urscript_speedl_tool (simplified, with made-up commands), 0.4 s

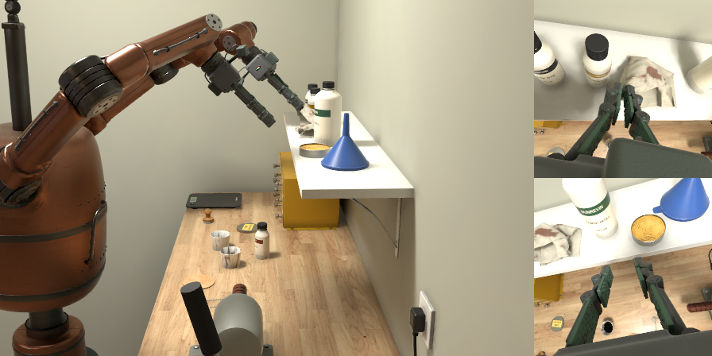R -5 304 1586, 69 72 5, 8 0 -100, 39. L 88 312 1849, 69 71 -14, -19 0 -98, 7. Camera 811, 0 28 96, 100 1 0

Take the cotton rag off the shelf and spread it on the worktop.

right: speedl(in_tool([0.068, -0.183, 0.121, 0.01, 0.02, 0.00]), a=5)
right: rq_move(183)
left: speedl(in_tool([0.000, 0.000, 0.000, 0.00, 0.00, 0.00]), a=5)
left: rq_move(243)
